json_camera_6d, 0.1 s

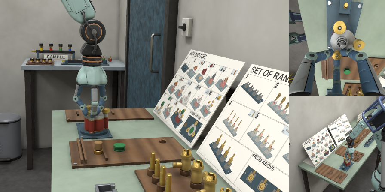R -166 51 1079, -4 98 21, 98 8 -18, 19, tips 0 -17 146, 15 9 145, -15 8 146. Base. Camera 364, 4 -98 -22
{"arm": {"position": [-0.166, 0.051, 1.079], "rotation": [0.193, -0.202, 0.960, 0.980, 0.080, -0.180], "gripper": 0.019, "thumb": [0.000, -0.017, 0.146], "index": [0.015, 0.009, 0.145], "middle": [-0.015, 0.008, 0.146]}, "base": [0.000, 0.000, 0.000]}

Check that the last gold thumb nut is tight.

{"arm": {"position": [-0.166, 0.050, 1.079], "rotation": [0.240, -0.190, 0.952, 0.970, 0.093, -0.226], "gripper": 0.019, "thumb": [0.000, 0.011, 0.128], "index": [-0.018, -0.010, 0.119], "middle": [0.019, -0.010, 0.118]}, "base": [0.000, 0.000, 0.000]}
